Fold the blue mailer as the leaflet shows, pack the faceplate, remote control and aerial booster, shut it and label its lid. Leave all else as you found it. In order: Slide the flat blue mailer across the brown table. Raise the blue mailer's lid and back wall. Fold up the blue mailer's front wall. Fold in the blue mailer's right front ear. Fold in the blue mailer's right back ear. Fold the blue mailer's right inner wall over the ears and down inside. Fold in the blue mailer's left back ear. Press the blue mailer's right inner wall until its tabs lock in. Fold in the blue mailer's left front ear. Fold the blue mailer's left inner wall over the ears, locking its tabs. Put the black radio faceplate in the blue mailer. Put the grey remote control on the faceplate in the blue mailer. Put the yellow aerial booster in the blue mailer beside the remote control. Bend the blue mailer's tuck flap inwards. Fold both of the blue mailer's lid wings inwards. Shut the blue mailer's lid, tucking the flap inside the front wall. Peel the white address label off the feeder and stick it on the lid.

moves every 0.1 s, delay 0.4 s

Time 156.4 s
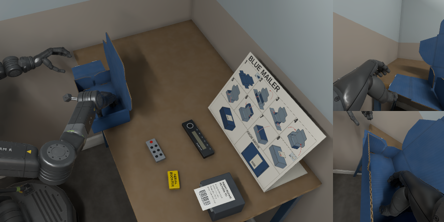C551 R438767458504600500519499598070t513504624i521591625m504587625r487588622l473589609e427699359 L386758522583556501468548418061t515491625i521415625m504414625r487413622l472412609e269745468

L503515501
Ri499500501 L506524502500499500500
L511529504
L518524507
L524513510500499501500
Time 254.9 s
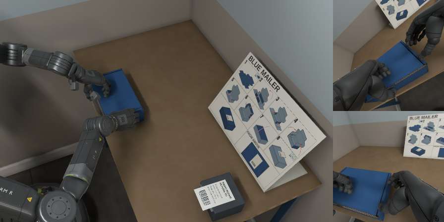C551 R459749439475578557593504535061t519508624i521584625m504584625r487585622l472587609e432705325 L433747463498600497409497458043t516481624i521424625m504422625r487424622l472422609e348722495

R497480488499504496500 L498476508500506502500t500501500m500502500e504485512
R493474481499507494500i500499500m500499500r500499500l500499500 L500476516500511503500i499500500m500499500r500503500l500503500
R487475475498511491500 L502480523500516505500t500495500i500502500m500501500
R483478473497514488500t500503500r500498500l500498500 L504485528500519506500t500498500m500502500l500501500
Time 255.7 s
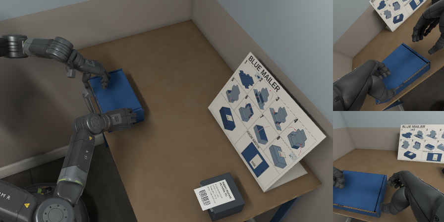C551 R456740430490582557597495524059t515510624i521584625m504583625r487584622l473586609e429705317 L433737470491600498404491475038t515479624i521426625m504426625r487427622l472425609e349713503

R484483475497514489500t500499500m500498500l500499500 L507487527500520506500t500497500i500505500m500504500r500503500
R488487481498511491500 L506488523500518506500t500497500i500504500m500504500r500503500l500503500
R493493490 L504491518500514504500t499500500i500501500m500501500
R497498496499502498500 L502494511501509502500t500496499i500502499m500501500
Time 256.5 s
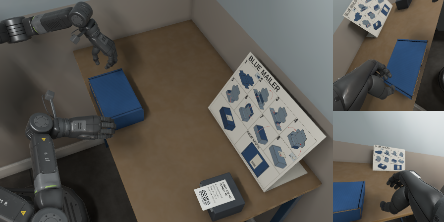C551 R447728412533581549594468490052t515514624i521580625m504581625r487581622l473583610e427709315 L437728491476597505406475522024t515473624i521434625m504433625r487435622l472432609e354700507

R499499500 Lt500498500i500501500
R500499501 Lt500503500i500499500
R504497504501499500500 Lt500502500i500499500
R509496508501497499500e498504501
R514494513502495497500e496508501
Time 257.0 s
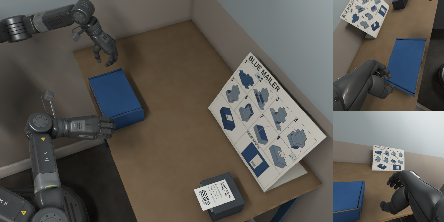C551 R447728412533581548594467490052t515514624i521580625m504581625r487581622l473583610e427709316 L437728492475597507407474526019t515469624i521437625m504435625r487435622l472432609e355699507

R519492516502493496500e494511502
R525489517503492494500e493513502
R531488515503492492500e491515503
R538487512503492491500e488518503
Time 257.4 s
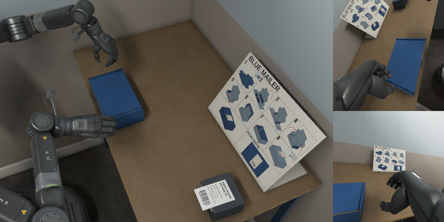C551 R449727414533581549594467491052t515514624i521580625m504581625r487581622l473583610e427709316 L437728492475597507407474525021t515471624i521436625m504435625r487435622l472432609e355699507

R544486507503493489500e486519503
R549487499503494487500e484521503
R554490490502495485500e482522502
R556494479500497483500e481522502
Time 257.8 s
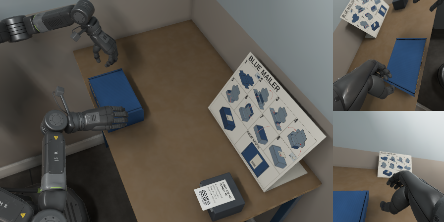C551 R461723422534576556591459501052t515514624i521580625m504581625r487581622l473583610e423716317 L437728492475597507407474525021t515471624i521436625m504435625r487435622l472432609e355699507

R556499467499499482500e479522501
R554506456498502482500e477522501
R551513446497504482500e475522501
R544520439495506483500e475521501
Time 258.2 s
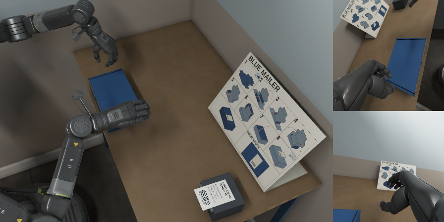C551 R479718422540569561584446507052t515514624i521580625m504581625r487581622l473583610e418722318 L437728492475597507407474525021t515471624i521436625m504435625r487435622l472432609e355699507

R536525433494507484500e475520501
R527528432493508485500e476517501
R520531431492509486500
R511531436492508488500
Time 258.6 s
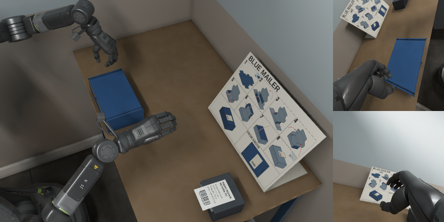C551 R502720407556559558568427508052t515514624i521580625m504581625r487581622l473583610e410730318 L437728492475597507407474525021t515471624i521436625m504435625r487435622l472432609e355699507

R505530441493508490500
R500526449493508492500e484509500
R498521460494507494500e488506499
R497515469495505495500e491503499
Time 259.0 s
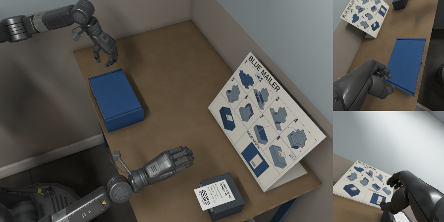C551 R516731379573551546553416510052t515514624i521580625m504581625r487581622l473583610e400736317 L437728492475597507407474525021t515471624i521436625m504435625r487435622l472432609e355699507

R497510480497503497500
R498504490
R499500498
hold
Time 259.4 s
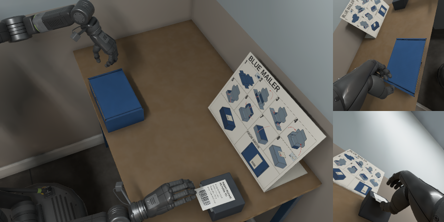C551 R517743357583545533544411513052t515514624i521580625m504581625r487581622l473583610e393740316 L437728492475597507407474525021t515471624i521436625m504435625r487435622l472432609e355699507

hold
hold
hold
hold
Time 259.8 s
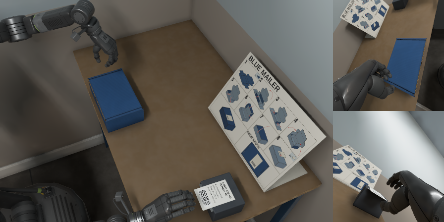C551 R517746351585544530542410515052t515514624i521580625m504581625r487581622l473583610e391741316 L437728492475597507407474525021t515471624i521436625m504435625r487435622l472432609e355699507

hold
R499498501
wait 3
R501500500r500499500l500499500
R504501501t500505500i500497500m500499500r500496500l500496500
R508502503t500502500i500498500m500498500r500498500l500499500
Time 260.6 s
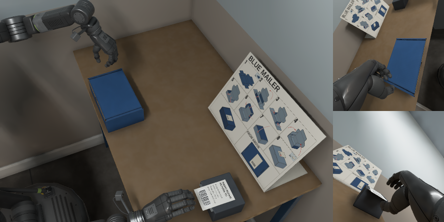C551 R517745352585544530542410515052t515514624i521580625m504581625r487581622l473583610e392741317 L437728492475597507407474525021t515471624i521436625m504435625r487435622l472432609e355699507

R510503504m500499500r500495500l500495500
R511505504t500505500i500497500m500497500
R511505504t500504500i500495500m500495500r500495500l500497500
R511504504t500504500i500495500m500495500r500496500l500497500
R511504505t500503500i500495500m500495500r500494500l500496500
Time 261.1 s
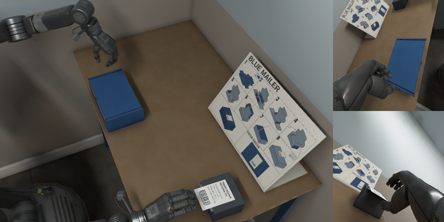C551 R520746352584544530542410515048t515516624i521578625m504579625r487578622l473581610e395740319 L437728492475597507407474525021t515471624i521436625m504435625r487435622l472432609e355699507

R511504504t500503500i501495500m500495500
R511504504500500499500t500503500i501495500m500495500r500495500l500496500
R509503503t500504500i500495500m500495500l500496500
R506502503m500495500l500496500
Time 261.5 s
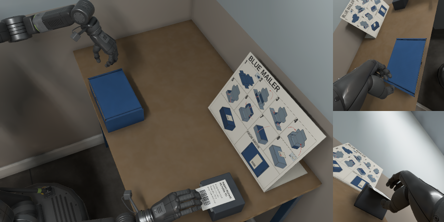C551 R525749354585544530542410515039t515520624i520573625m504574625r487572622l473576610e400738322 L437728492475597507407474525021t515471624i521436625m504435625r487435622l472432609e355699507

R503500501t500504500
Rt500501500i500498500m500499500
R499498500t500506499i500496499m500499499
Rt499504500i500497500m500497500r500497500l499497500
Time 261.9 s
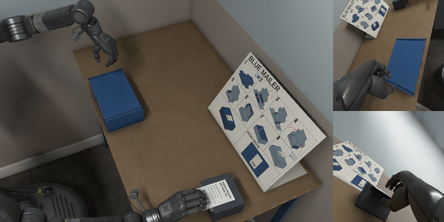C551 R529751356585543530541410515030t515523624i521568625m504569625r487567622l473571610e404736326 L438728492475597507407474525021t515471624i521436625m504435625r487435622l472432609e355699507

Rt500499500i501500500m500500501
R499499500t500502500i500498500m500499500
Rt500501500i500499500m500499500
Rt500503500
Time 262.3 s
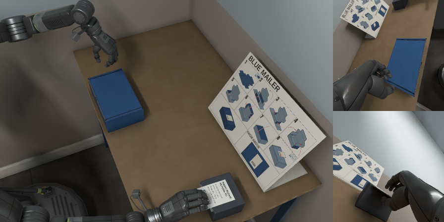C551 R530751356585543530541410515021t515529624i521563625m504565625r487566622l473569610e405736326 L437728492475597507407474525021t515471624i521436625m504435625r487435622l472432609e355699507

Rt500506498i500497499m500497499
Rt500503500i500498500m500497500r500497500l500497500
Rt500501500i500499500m500499500
Rt500497502m500499501
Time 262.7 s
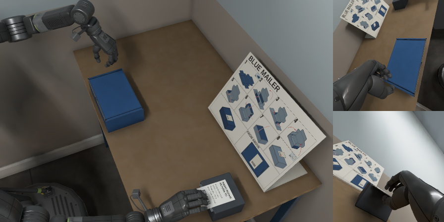C551 R530751356585543530541410515018t515530624i521562625m504564625r487564622l472566610e405736326 L437728492475597507407474525021t515471624i521436625m504435625r487435622l472432609e355699507

Rt500499500
Rt500505499i500497500m500498500
Rt500502499i500501500m500499499
Rt500505499i500498499m500498499r500497500l500497500
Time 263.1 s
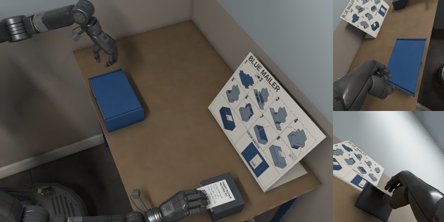C551 R530751356585543530541410515014t515532624i521560625m504561625r487561622l472563610e405736326 L437728492475597507407474525021t515471624i521436625m504435625r487435622l472432609e355699507

Rt500501501i500498500m500498500
Rt500501500i500499500m500499500
Rt500504499i500497500m500499500
Rt500502500i500497500m500496500r500497500l500497500
Rr500494500l500494500
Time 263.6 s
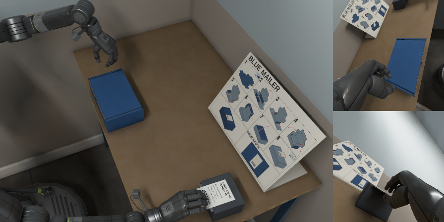C551 R530751356585543530541410515007t515536623i521558625m504559625r487559622l472561610e405736326 L437728492475597507407474525021t515471624i521436625m504435625r487435622l472432609e355699507

Rt500501501i500497500m500496500l500494500
Rt500502501i500496500m500495500r500496500l500495500
Rt500503500
Rt500501500i500501500m500500499r500497499l500497500
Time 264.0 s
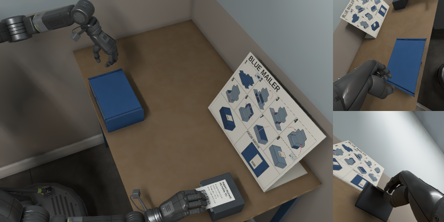C551 R530751356585543530541410515002t515538624i521555625m504556625r487555622l472558610e405736326 L437728492475597507407474525021t515471624i521436625m504435625r487435622l472432609e355699507

Rt501506498i500499499m500500499
Rt501509497i500498499m500499499
Ri500497499
R499497500i499496499m500497499
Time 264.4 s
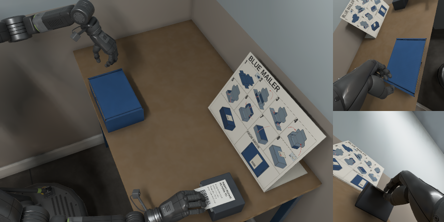C551 R530751356585543530541410515000t515538625i521553625m504553626r487552622l472553610e405736326 L437728492475597507407474525021t515471624i521436625m504435625r487435622l472432609e355699507

R499495500l500499500
R496490499
R493483498t501508497
R488474496
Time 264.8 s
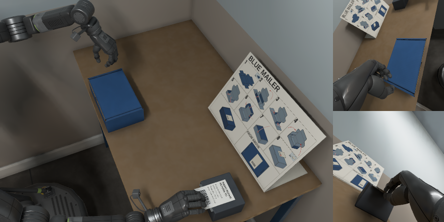C551 R530751356585543530541410515000t515540624i521553625m504554625r487551622l472551610e405736326 L437728492475597507407474525021t515471624i521436625m504435625r487435622l472432609e355699507

R485468495t500507498i500496498
R487466496t500506498
R490470498
R495480499
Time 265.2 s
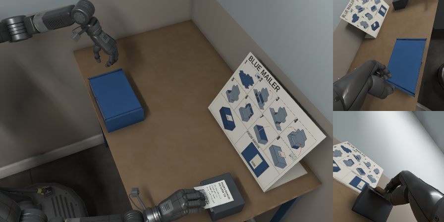C551 R528747356585544530541410515000t515541624i520553625m504553625r487550621l472550610e404736324 L438728492475597507407474525021t515471624i521436625m504435625r487435622l472432609e355699507

hold
hold
R499498500
hold
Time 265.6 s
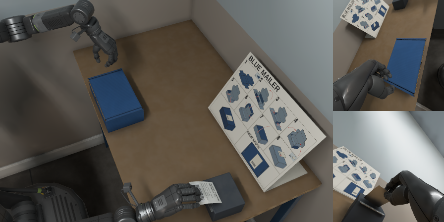C551 R524734354585544530541410515000t515541624i521553625m504553625r487550621l472550610e399737316 L437728492475597507407474525021t515471624i521436625m504435625r487435622l472432609e355699507

hold
hold
hold
Re501498497
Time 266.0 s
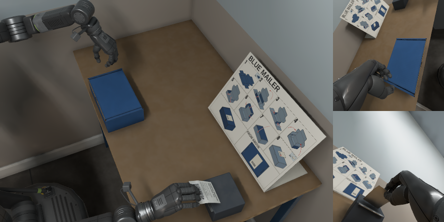C551 R524734354585544530541410515000t515541624i521553625m504553625r487550621l472550610e399737315 L438728492475597507407474525021t515471624i521436625m504435625r487435622l472432609e355699507

Re502497494
Re502497493
Re502497494
Re502496494
Re502495494
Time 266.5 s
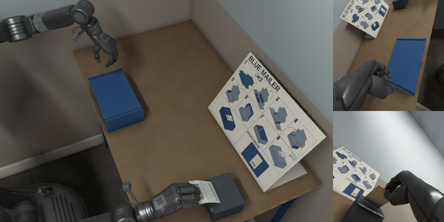C551 R524734354585543530541410515000t515541624i521553625m504553625r487550621l472550610e399736314 L437728492475597507407474525021t515471624i521436625m504435625r487435622l472432609e355699507

Re502495493
Re503495493
Re503495493
Re503495493
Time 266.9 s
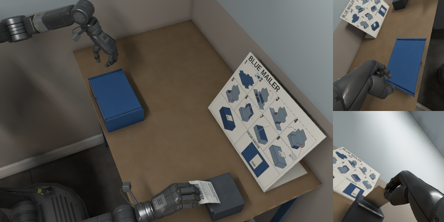C551 R524734354585543530541410515000t515541624i521553625m504553625r487550621l472550610e399735312 L437728492475597507407474525021t515471624i521436625m504435625r487435622l472432609e355699507

Re503494492
Re504493491
Re505491490
Re505490490
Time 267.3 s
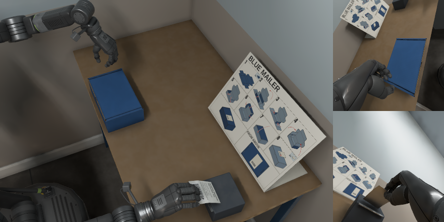C551 R524734354585544530541410515000t515541624i521553625m504553625r487550621l472550610e400733310 L437728492475597507407474525021t515471624i521436625m504435625r487435622l472432609e355699507

R499498500e506489489
Re507487488
Re508485487
Re509483486
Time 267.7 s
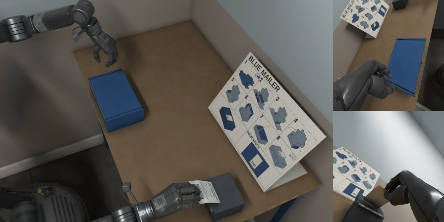C551 R524734354585543530541410515000t515541624i521553625m504553625r487550621l472550610e402730306 L437728492475597507407474525021t515471624i521436625m504435625r487435622l472432609e355699507

Re510481486
Re511480488
Re512479489
Re512479491
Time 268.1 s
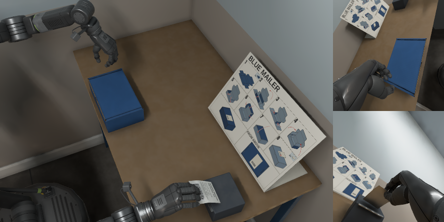C551 R524733354585543530541410515000t515541624i521553625m504553625r487550621l472550610e404725301 L437728492475597507407474525021t515471624i521436625m504435625r487435622l472432609e355699507

Re512479492
R497496502e510480493
R492490506t499505499m500497499e504487492
R485483514e497494492
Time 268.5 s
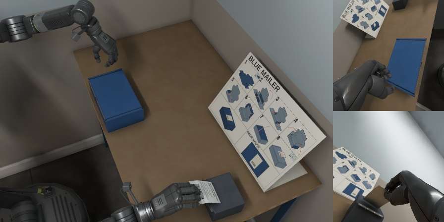C551 R524734354585543530541410515000t515541624i521553625m504553625r487550621l472550610e409717296 L438728492475597507407474525021t515471624i521436625m504435625r487435622l472432609e355699507

R476481526e495499494
R469484536
R467491543
R466496547500499500500
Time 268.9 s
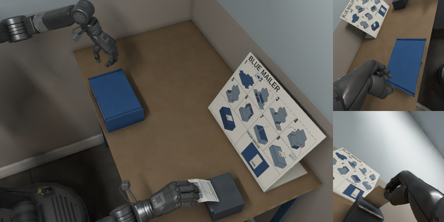C551 R521731356585543530541410514000t515541624i521553625m504553625r487550621l472550610e412710292 L438728492475597507407474525021t515471624i521436625m504435625r487435622l472432609e355699507

R467499548
R467499547500498500500
R467498547
R466499547
